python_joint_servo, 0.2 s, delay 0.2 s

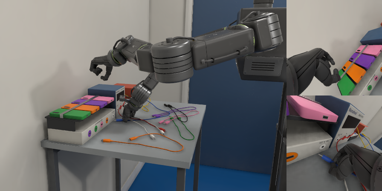R joints 75 10 -120 67 44 -73 151, 607 -101 817, 29 11 -95, 46 -89 4, 0, tips 15 30 90, 16 44 92, 5 37 57, -8 34 52, -18 33 47. L joints 72 48 -77 106 31 -48 56, 624 127 1068, 40 -14 -91, -86 29 -42, 6, tips 14 -26 90, 15 -52 91, 5 -36 62, -8 -34 56, -18 -33 50. Torso joints 784. Base. Camera 176 1079 1255, 26 -93 -24, -96 -27 1
right.servo_j([1.303, 0.167, -2.095, 1.167, 0.764, -1.266, 2.644])
right.gripper.move(0.000)
right.move_thumb(0.015, 0.030, 0.090)
right.move_index(0.016, 0.044, 0.092)
right.move_middle(0.005, 0.037, 0.057)
right.move_ring(-0.008, 0.034, 0.052)
right.move_little(-0.018, 0.033, 0.047)
left.servo_j([1.257, 0.835, -1.346, 1.855, 0.539, -0.833, 0.986])
left.gripper.move(0.006)
left.move_thumb(0.014, -0.026, 0.090)
left.move_index(0.015, -0.052, 0.091)
left.move_middle(0.005, -0.036, 0.062)
left.move_ring(-0.008, -0.034, 0.056)
left.move_little(-0.018, -0.033, 0.050)
torso.move(0.784)
base.move(0.000, 0.000, 0.000)

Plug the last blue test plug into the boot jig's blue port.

right.servo_j([1.316, 0.178, -2.092, 1.192, 0.766, -1.278, 2.645])
right.move_thumb(0.015, 0.035, 0.088)
right.move_index(0.017, 0.041, 0.090)
right.move_middle(0.005, 0.037, 0.054)
right.move_ring(-0.008, 0.035, 0.048)
right.move_little(-0.018, 0.034, 0.044)
left.move_middle(0.005, -0.036, 0.063)
left.move_ring(-0.008, -0.035, 0.056)
left.move_little(-0.017, -0.033, 0.051)
